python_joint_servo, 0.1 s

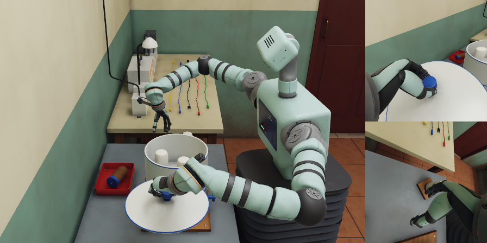R joints 72 79 -74 93 -120 112 -50, 465 -383 190, 20 33 -92, -72 -59 -37, 67, tips 13 -1 104, 17 79 105, 4 79 105. L joints 54 83 -31 94 137 -75 30, 517 303 367, -18 -47 -86, -93 36 0, 27, tips 13 -18 104, 17 -57 105, 3 -58 105. Torso joints 244. Base. Camera 615 1195 1081, -14 -87 -47, -99 16 0
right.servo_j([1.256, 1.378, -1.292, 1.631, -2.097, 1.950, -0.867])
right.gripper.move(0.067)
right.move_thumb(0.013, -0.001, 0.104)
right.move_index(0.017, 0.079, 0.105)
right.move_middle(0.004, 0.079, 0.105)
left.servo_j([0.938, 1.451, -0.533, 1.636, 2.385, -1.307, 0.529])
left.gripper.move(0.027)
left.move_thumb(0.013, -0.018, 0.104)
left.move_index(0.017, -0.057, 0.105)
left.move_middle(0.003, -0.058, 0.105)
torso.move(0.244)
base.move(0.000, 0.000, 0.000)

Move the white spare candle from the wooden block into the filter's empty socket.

right.servo_j([1.232, 1.436, -1.282, 1.613, -1.983, 2.115, -0.662])
right.gripper.move(0.068)
right.move_thumb(0.013, -0.001, 0.105)
right.move_middle(0.004, 0.080, 0.105)
left.servo_j([0.940, 1.452, -0.533, 1.636, 2.386, -1.309, 0.531])
left.gripper.move(0.012)
left.move_thumb(0.014, -0.034, 0.100)
left.move_index(0.017, -0.046, 0.102)
left.move_middle(0.004, -0.054, 0.103)
